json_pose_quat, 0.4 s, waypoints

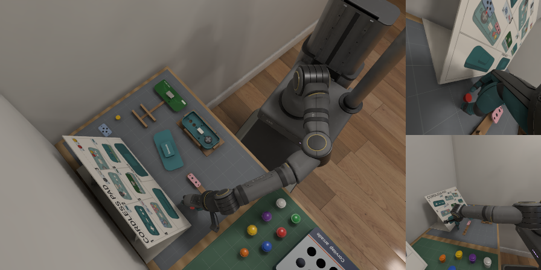R 610 -76 16, 0 0 -100, 32 -95 0, 17, tips 13 18 104, 13 60 105, 5 37 62. Base. Camera 802 76 1275, -31 -21 -93, -61 79 3
{"arm": {"position": [0.610, -0.076, 0.016], "rotation": [0.001, 0.987, 0.163, -0.002], "gripper": 0.017, "thumb": [0.013, 0.018, 0.104], "index": [0.013, 0.060, 0.105], "middle": [0.005, 0.037, 0.062]}, "base": [0.000, 0.000, 0.000]}

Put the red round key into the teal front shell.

{"arm": {"position": [0.611, -0.076, 0.016], "rotation": [-0.002, 0.987, 0.163, -0.002], "gripper": 0.011, "thumb": [0.013, 0.022, 0.104], "index": [0.013, 0.055, 0.105], "middle": [0.006, 0.036, 0.063]}}
